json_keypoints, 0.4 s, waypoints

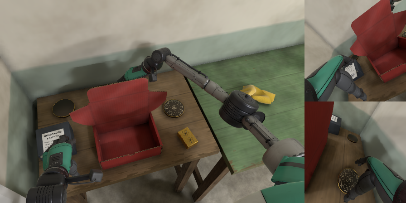R 702 -283 57, -8 11 -99, 83 55 0, 96, tips 15 -12 123, 24 105 124, 6 106 125, -10 40 66, -21 39 60. L 599 81 169, 13 -19 -97, -83 51 -21, 96, tips 15 12 123, 21 -106 124, 4 -106 125, -13 -107 122, -28 -104 102. Base. Camera 276 137 851, 35 -45 -82, -76 -65 4
{"right": {"points": [711.8, -295.8, 176.3, 654.0, -314.5, 57.7, 750.7, -250.5, 57.1], "thumb": [15.1, -12.3, 123.0], "index": [23.9, 105.4, 124.3], "middle": [6.1, 106.4, 125.3], "ring": [-10.0, 40.3, 65.8], "little": [-21.4, 39.3, 59.9]}, "left": {"points": [583.6, 103.8, 285.9, 550.9, 111.2, 156.9, 647.3, 51.4, 181.2], "thumb": [15.0, 12.0, 123.1], "index": [21.1, -105.7, 124.2], "middle": [4.0, -106.2, 125.3], "ring": [-12.5, -106.9, 121.5], "little": [-28.1, -104.4, 102.2]}, "base": [0.0, 0.0, 0.000]}

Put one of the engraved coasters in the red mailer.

{"right": {"points": [714.6, -296.4, 138.8, 655.8, -314.4, 20.5, 752.7, -250.6, 19.6], "thumb": [14.9, -12.0, 123.1], "index": [23.1, 105.7, 124.2], "middle": [6.0, 106.4, 125.3], "ring": [-10.1, 40.4, 65.8], "little": [-21.1, 39.4, 59.9]}, "left": {"points": [583.3, 104.1, 285.8, 550.6, 111.3, 156.8, 647.1, 51.6, 181.1]}, "base": [0.1, 0.1, 0.000]}
